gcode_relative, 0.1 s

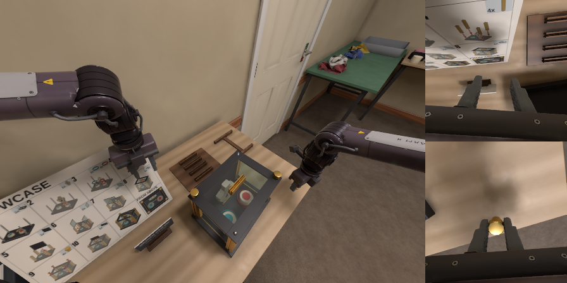R 472 -320 47, 0 0 -100, 52 -85 0, 23. L 407 229 217, -1 0 -100, 57 -82 0, 44. Base. Head 3 46. Camera 137 3 638, 70 4 -72, 5 -100 0

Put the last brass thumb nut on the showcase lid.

T1 G91 G1 X5.8 Y10.0 Z20.8 A-0.2 B-0.1 C5.2 S14.3
